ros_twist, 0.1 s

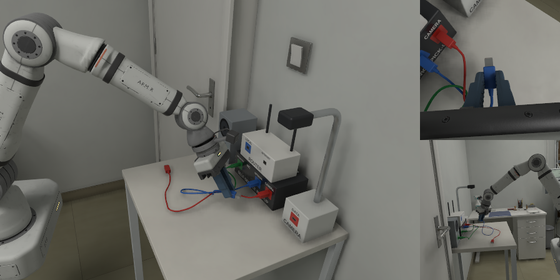R 675 -116 84, 42 -28 -86, -56 -83 0, 16. Camera 476 -758 605, 19 85 -48, 98 -19 4

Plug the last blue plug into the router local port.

twist: {linear: {x: -0.060, y: 0.094, z: 0.091}, angular: {x: 0.00, y: -0.01, z: 0.73}}
gripper: {position: 0.000}
